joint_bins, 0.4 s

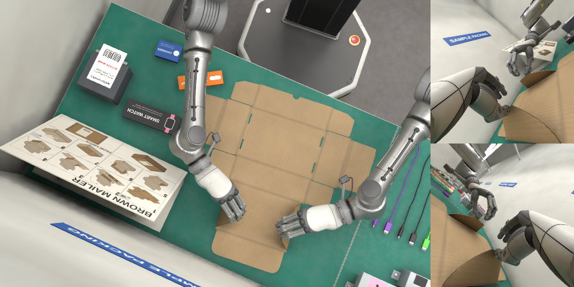R joints 33 17 -16 67 95 -39 -83, 773 -67 80, 50 49 -71, 29 68 67, 24, tips 16 34 133, 25 74 135, 6 74 135, -11 74 131. L joints 30 17 -16 72 90 -37 -78, 768 86 79, 52 -46 -72, -34 66 -67, 24, tips 16 -34 133, 25 -74 135, 6 -74 135, -11 -74 131. Torso joints 826. Base. Camera 788 -110 1414, -13 -5 -99, -34 94 0

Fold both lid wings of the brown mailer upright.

134 115 130 101 131 128 107 69 127 124 129 128 128 128 128 128 128 128 128 128 134 115 130 102 134 129 104 69 127 132 129 128 128 128 128 128 128 128 128 128 128 128 128 128
